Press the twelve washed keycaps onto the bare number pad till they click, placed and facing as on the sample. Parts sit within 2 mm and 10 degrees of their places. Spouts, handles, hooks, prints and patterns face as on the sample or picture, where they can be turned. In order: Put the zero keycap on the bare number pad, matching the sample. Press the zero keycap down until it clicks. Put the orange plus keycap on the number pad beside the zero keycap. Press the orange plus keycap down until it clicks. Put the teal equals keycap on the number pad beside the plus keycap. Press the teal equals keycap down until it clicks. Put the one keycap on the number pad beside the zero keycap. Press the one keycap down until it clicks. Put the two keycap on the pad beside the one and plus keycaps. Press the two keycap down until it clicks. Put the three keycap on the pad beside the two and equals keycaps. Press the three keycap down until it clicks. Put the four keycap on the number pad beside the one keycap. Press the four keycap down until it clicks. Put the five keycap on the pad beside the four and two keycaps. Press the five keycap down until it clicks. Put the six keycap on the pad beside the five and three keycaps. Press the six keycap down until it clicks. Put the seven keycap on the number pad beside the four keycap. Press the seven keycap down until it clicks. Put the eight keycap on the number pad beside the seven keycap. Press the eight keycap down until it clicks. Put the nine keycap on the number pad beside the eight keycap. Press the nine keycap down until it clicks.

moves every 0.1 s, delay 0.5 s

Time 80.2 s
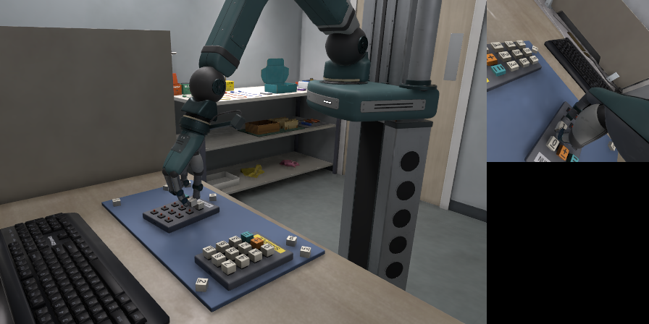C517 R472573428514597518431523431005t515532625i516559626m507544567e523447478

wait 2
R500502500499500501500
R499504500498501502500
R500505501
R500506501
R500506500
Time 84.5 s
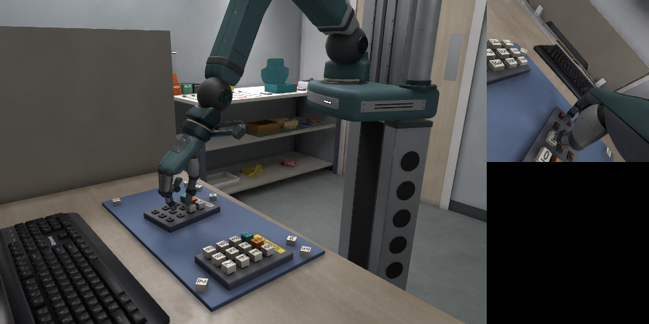C517 R468575426500600505428503430012t515528625i515565625m506544574e522447478

R501508502
R500501501
R500495501t502503500
R500493500
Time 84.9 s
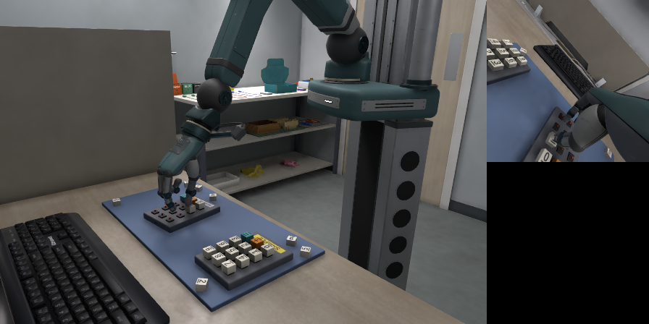C517 R468575426500600505428504430013t514527624i515565625m506544574e521448478

Rt501500500
Rt500499500
hold
Rt499499500
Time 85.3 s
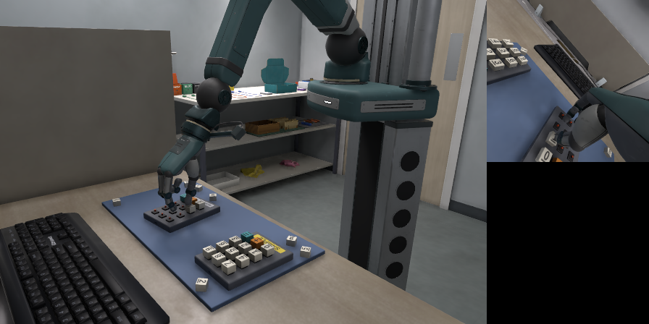C517 R468574426500600505429504430010t515529624i515565625m506544574e522447478

hold
hold
R502498496501498500500
R504495489501495501500
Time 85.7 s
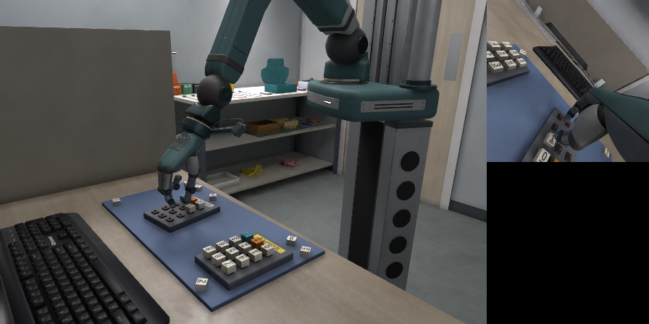C517 R468573426500600505429503430010t516529624i515565625m506544574e523446479

R507495477502491502500
R510497466504486504500
R515499455506481505500
R518499446506478506500
R519499442506477507500
R520500442506477507500
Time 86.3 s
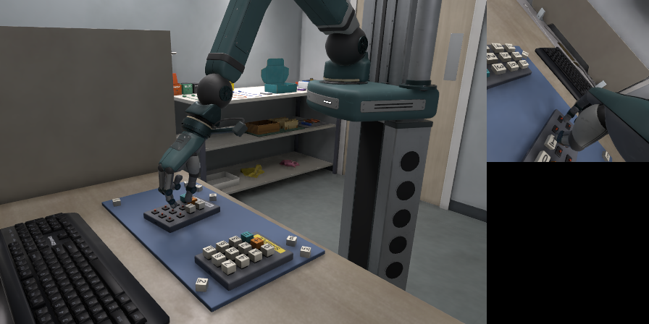C517 R469572424499600506431504428011t515529624i515565625m506544574e523446478

R520501442506477507500
R520501443505478507500
R518502450504481506500
R515504460503485505500
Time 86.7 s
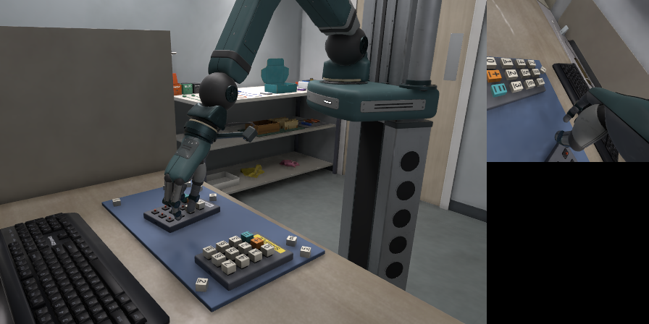C517 R474571404488598513455506411011t515529624i515565625m506544574e528452468

R510512473502490504500
R506519484501494502500
R503520493500497501500
R502515497
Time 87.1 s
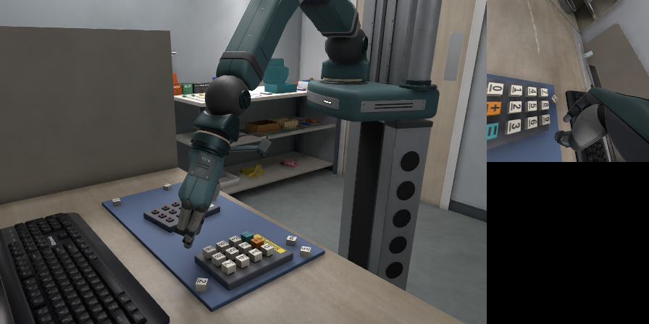C517 R481571380474595515485512402011t515529624i515565625m506544574e533463458

R501510500
R500507500
R500505500
hold
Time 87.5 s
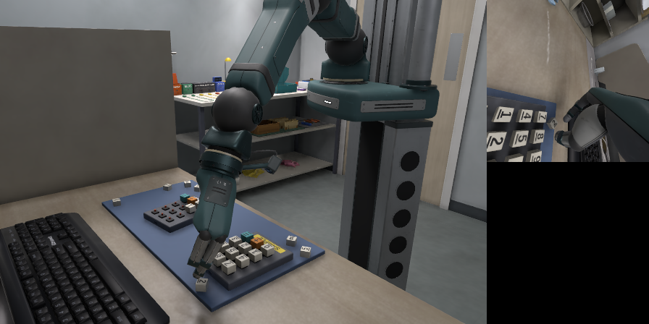C517 R485577370468593515498515401011t515529624i515565625m506544574e534472453

hold
hold
hold
Rt500504500i500496500
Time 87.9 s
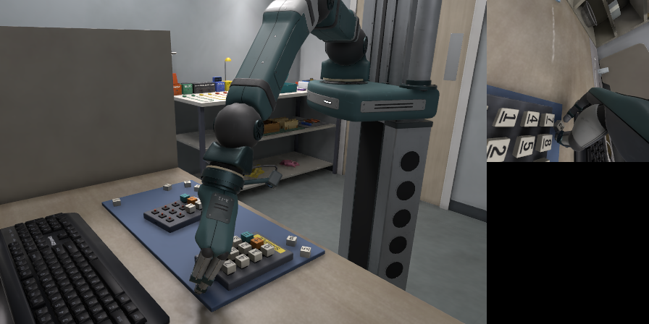C517 R485581369467593514498514401011t515529624i515565625m506544574e534475453

hold
Rt500504500i500495500
Rt500504500i500495500
Rt500501499i500498499
Rm500500498
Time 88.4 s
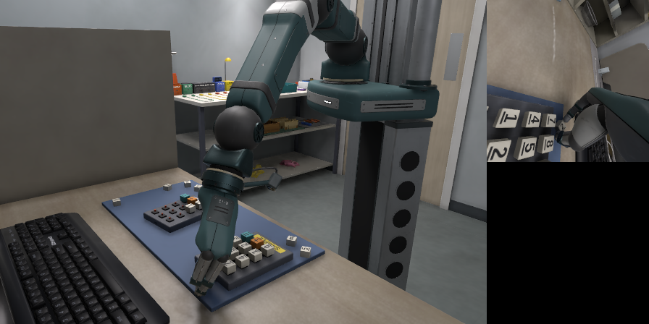C517 R485582369467593514498514401010t515529624i515565625m506544574e534475453

R500499500t500502499m500500497
R500496500t500503500i500498500
R500491500m500500498
R500487501
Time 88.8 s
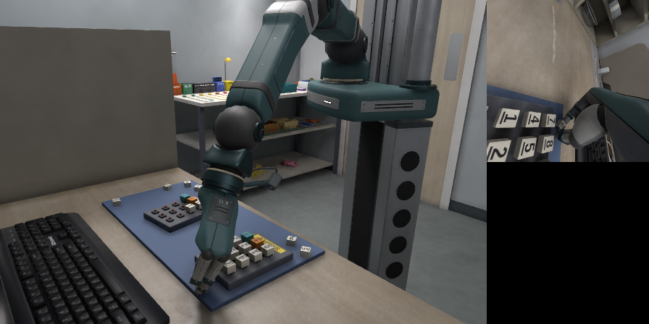C517 R485581369467593514498514401005t515532625i515561626m506544574e534475453

R499483505500501500500
R497480510
R494484519500503500500
R490490529500504500500
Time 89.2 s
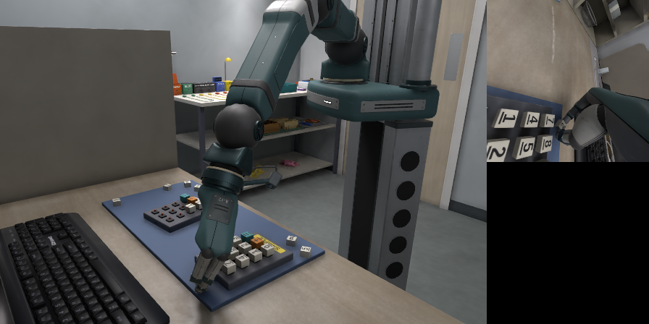C517 R485580369467593514498514401006t515532624i515561626m506544571e534474453

R487495540500505500500
R485499545500506500500
R486504543501506500500
R488509535501505500500
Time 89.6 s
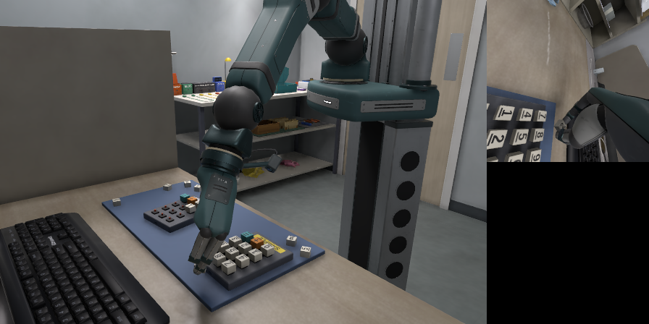C517 R484573373467593514496514401005t515532624i515561626m506544571e534466456

R491516524501504500500
R494520515
R497519508500501500500
R499513503
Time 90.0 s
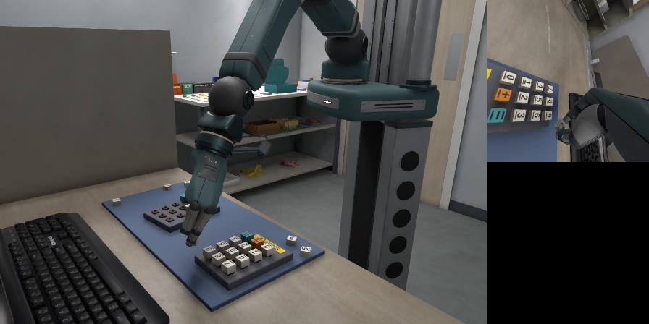C517 R478572391468593516488513402005t515532624i515561626m506544571e531457463

R500508501
R499505500500501499500
R498502499499508495500
R497500500497516490500
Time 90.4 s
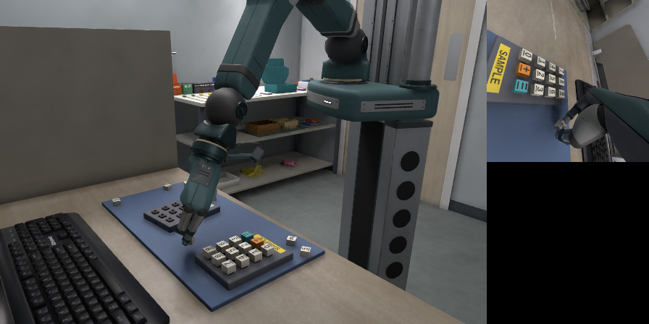C517 R476579398469593518485514402005t515532624i515561626m506544571e528459463

R496500500495525485500
R496500501493532483500
R496500502491536483500
R496500503489537484500
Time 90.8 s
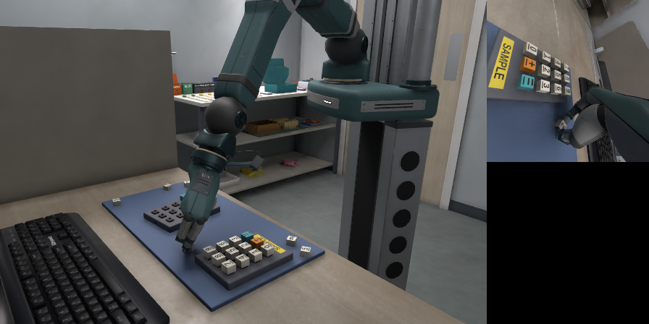C517 R476582398473594519481514403005t515532624i515561626m506544571e527461463

R496500504486537486500
R497501504484536487500
R498501505482535488500
R499501506480534490500
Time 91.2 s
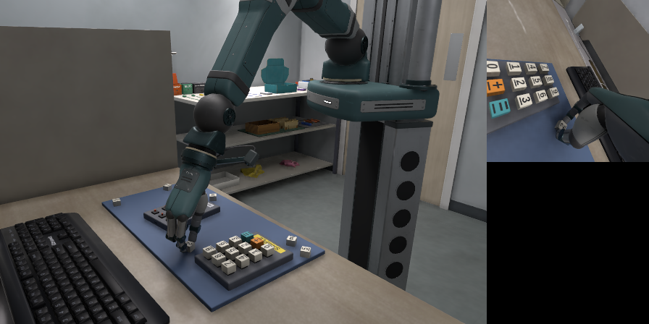C517 R475582398503599514444513418005t514532624i515561626m506544571e525462464

R499501506481528492500t501503499i500497499m500500499
R500501504485520495500
R500501502491510498500
hold
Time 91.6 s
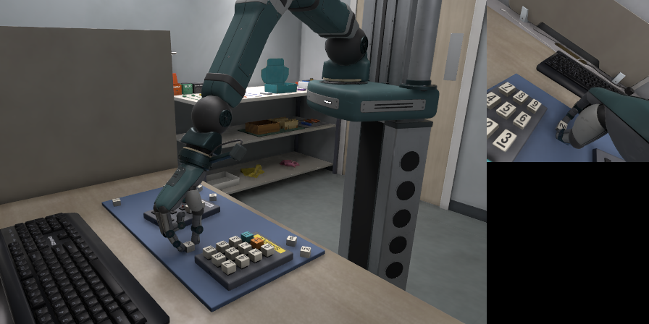C517 R475582398523596484412513454006t515532624i515561626m506544571e524460466

hold
hold
Rt500502500i500499500
Rt499500500i500499500
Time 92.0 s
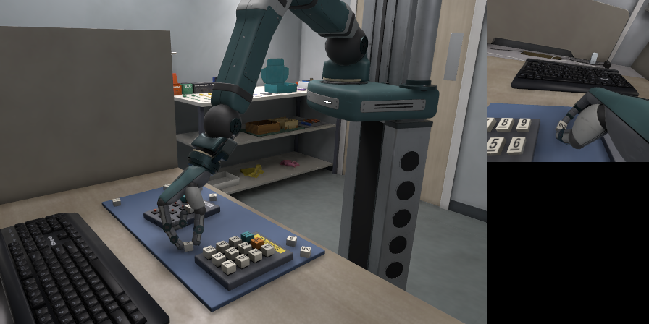C517 R475582399522588458403514479005t515532624i515561625m506544570e523459467

Rt500498500i500502500
R500498500t500496500i500504500
R500493500t501494500i500507500m500500501
R500488500t500496500m500500502
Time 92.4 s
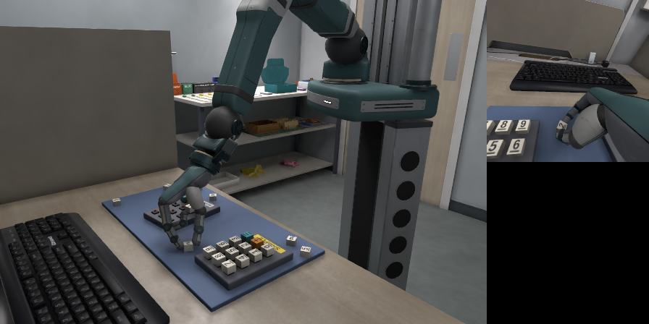C517 R475582399521588456403513480006t515532624i515561625m506544570e523460467

R500489500502497501500i500503500
R500491499504493504500m500500502
R501495497507486508500m500500502
R502497496511478512500
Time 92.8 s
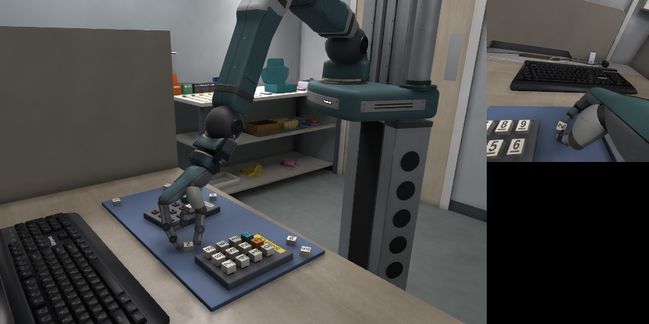C517 R475581399521588457403513480011t515528625i516565626m507544570e524459467

R502498495515470516500
R503498495518464519500
R504499495519462521500m500500501
R505499495519460522500
